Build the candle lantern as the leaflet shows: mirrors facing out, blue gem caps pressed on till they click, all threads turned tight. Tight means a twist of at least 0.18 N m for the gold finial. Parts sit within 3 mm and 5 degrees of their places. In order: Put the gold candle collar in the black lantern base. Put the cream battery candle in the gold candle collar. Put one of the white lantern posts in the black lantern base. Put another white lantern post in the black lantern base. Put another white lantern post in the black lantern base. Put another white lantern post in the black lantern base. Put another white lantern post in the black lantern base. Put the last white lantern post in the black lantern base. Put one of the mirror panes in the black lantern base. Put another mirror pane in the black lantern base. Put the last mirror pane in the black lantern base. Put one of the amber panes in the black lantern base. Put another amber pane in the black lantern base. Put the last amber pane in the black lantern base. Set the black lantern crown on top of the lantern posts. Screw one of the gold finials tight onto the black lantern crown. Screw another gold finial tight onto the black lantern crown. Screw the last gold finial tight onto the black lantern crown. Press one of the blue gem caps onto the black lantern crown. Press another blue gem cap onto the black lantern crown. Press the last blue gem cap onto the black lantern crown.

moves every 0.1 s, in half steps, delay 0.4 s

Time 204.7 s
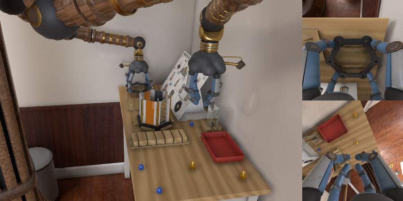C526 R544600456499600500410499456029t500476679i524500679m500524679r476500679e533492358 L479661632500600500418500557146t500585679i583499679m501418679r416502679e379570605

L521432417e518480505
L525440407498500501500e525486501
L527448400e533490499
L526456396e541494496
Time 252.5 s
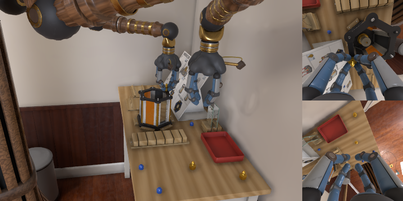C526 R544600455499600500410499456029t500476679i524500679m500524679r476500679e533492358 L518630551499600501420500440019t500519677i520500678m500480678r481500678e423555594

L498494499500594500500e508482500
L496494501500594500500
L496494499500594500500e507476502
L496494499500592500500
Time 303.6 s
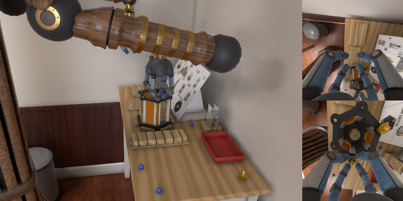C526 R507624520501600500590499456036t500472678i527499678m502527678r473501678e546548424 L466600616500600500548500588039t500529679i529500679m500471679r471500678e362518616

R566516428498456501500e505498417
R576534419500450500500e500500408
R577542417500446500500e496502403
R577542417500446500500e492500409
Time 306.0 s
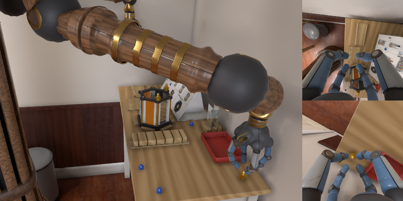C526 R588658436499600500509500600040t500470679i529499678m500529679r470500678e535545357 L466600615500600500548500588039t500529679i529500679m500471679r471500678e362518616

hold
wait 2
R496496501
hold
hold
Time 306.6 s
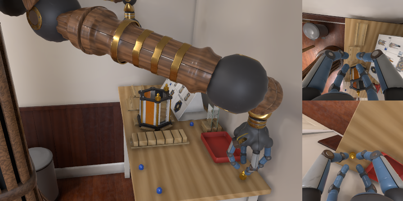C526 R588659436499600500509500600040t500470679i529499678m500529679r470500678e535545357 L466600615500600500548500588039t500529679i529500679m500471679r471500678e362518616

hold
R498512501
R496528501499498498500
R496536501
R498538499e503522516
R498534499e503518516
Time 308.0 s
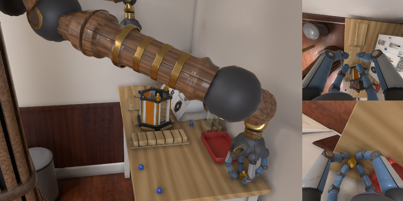C526 R588670436500600500508500600040t500470679i529499678m500529679r470500678e535552360 L466600615500600500548500588039t500529679i529500679m500471679r471500678e362518616

Rt500504500i496500500m500495500r504500500
Rt500504500i496500500m500495500r504500500
Rt500504500i496500500m500495500r504500500
Rt500504500i495500500m500495500r504500500
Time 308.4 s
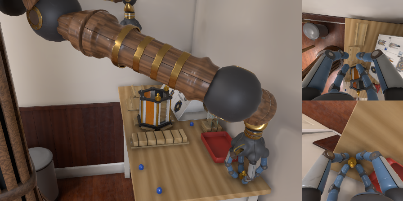C526 R588670437500600500508500600033t500473679i526500679m500526679r473500679e535551360 L466600615500600500548500588039t500529679i529500679m500471679r471500678e362518616

Rt500504500i495500500m500495500r505500500
Rt500499500i495500500m500497500
Rt500499500i501500500m500500499r505500500
Rt500504498i495500497m500494497r504500498
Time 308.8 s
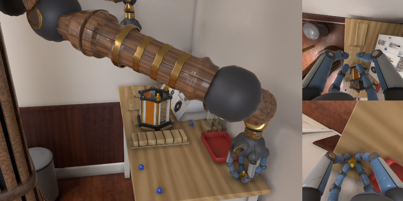C526 R588670436500600500508500600024t500477679i522500679m500521679r477500679e535551360 L466600615500600500548500588039t500529679i529500679m500471679r471500678e362518616

Rt500510496i488500493m500487493r511501494
R498496499t500511495i484500492m500484492r513501492
R496476501
R493450504500494500500i486499493
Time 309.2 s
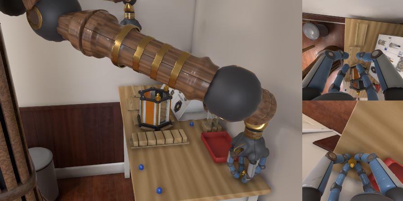C526 R588670437500600500508500600023t500477679i522500679m500520679r479499680e535551360 L466600615500600500548500588039t500529679i529500679m500471679r471500678e362518616

R478426519500480500500e510456497
R465414536500466500500m500485492r513501493e513444502
R449416553500452500500e517446514
R436426565500438500500t500511495i484500492m500483491r515501492e517456522
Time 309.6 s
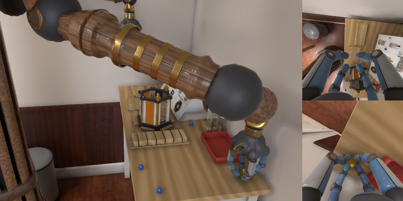C526 R587665437500600500506500600020t500479678i520500679m500519679r480500678e535549358 L466600615500600500548500588039t500529679i529500679m500471679r471500678e362518616

R428438574501430502500t500512493i482500490m500481489r517501490e522462537
R425448579501424502500t500513493i481499489m501480489e525464549
R421456584501420502500
R417460585501418502500
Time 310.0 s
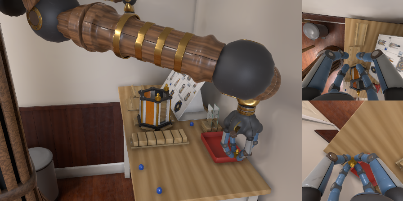C526 R577647448501600500470500595020t500479679i520500679m500519679r480499678e537536359 L466600615500600500548500588039t500529679i529500679m500471679r471500678e362518616

R417464585500418500500e525480572
R419464585500418500500e526474580
R417462587501418502500e522480587
R417462585501418502500e522486587
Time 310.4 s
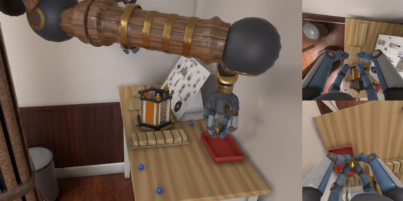C526 R560637467500600501420500561019t500480678i519501678m500519679r480500678e542529369 L466600615500600500548500588039t500529679i529500679m500471679r471500678e362518616

R417464585500418500500e516484595
R416466583500416500500e512484597
R419462585501416502500e507486600
R419464585501418502500e502490604
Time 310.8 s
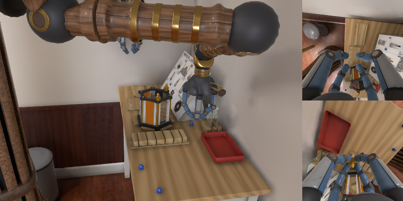C526 R542629486500600500400500500019t500480678i519501678m500519679r480499678e547523387 L466600616500600500548500588039t500529679i529500679m500471679r471500678e362518616

R417464585501418502500e497490603
R416464583502418499500e490490607
R418464583502418499500e486492602
R418466583501418502500e481494604
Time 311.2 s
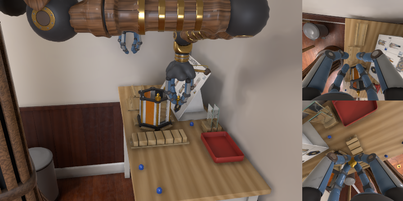C526 R524621506500600500420500439019t500480678i519501678m500519679r480499678e549519409 L466600615500600500548500588039t500529679i529500679m500471679r471500678e362518616

R420478582501420502500e475502605
R423488579502422499500e469510605
R428508574502426499500e468522595
R436528565502434501500e467534585
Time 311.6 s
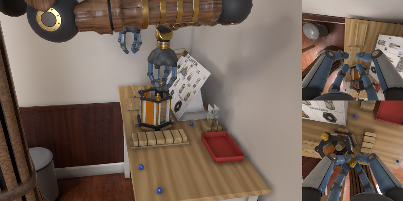C526 R505614525500600499473499404019t500480678i519501678m500519679r480499678e546516433 L466600616500600500548500588039t500529679i529500679m500471679r471500678e362518616

R454548543502454501500i482499490m501479488r516502491e474538560
R475558522502474499500e482538539
R492542507502488499500
R499518498
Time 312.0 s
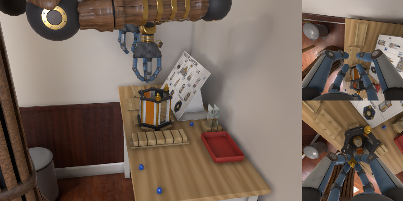C526 R489615543500600499530499404019t500480678i519501678m500519679r480499678e539520455 L466600616500600500548500588039t500529679i529500679m500471679r471500678e362517616

hold
R499500496t499509496i487499494m501485492r510502495
hold
Rt499509495i487499493
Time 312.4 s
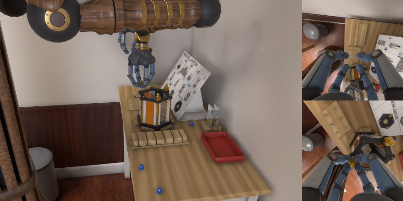C526 R486625546500600499542499409019t500480678i519501678m500518679r480500678e537525460 L466600616500600500548500588039t500529679i529500679m500471679r471500678e362518616

hold
hold
hold
hold
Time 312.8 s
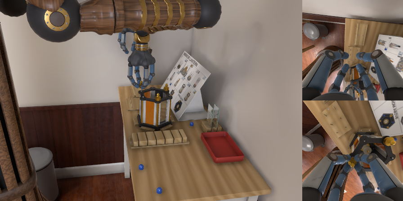C526 R486625546500600500541500409020t500479679i520500679m500519679r480500678e537526460 L466600616500600500548500588039t500529679i529500679m500471679r471500678e362518616

R501498496
hold
R501498496
hold
hold
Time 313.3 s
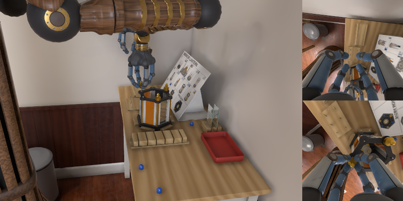C526 R486625546500600500541500409020t500479678i520500679m500519679r480500678e537526459 L466600616500600500548500588039t500529679i529500679m500471679r471500678e362518616

R498500494502500499500
R498504494504500499500
R500510494
R501514496
R499516498
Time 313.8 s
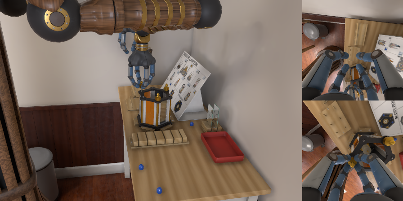C526 R486625546500600500541500409020t500479678i520500679m500519679r480500678e537526459 L466600616500600500548500588039t500529679i529500679m500471679r471500678e362518616

R499516498
hold
Rt499510495i486500493m501483491
Rt499512494i484500491m500481489r513501493
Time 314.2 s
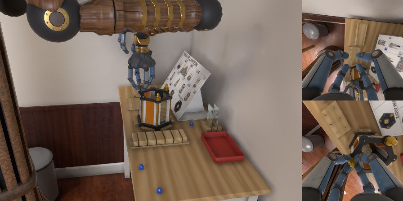C526 R486628546500600501541501409020t500479678i520500679m500519679r480500678e537528459 L466600616500600500548500588039t500529679i529500679m500471679r471500678e362518616

R499502496t499513493i482500490m500480488r515501492
R499502496500502500500t499513493m500479488
R499502496500512500500t499513493m501479488
R499502496500524500500t499513493r515502492
R499502496502546499500e499502502
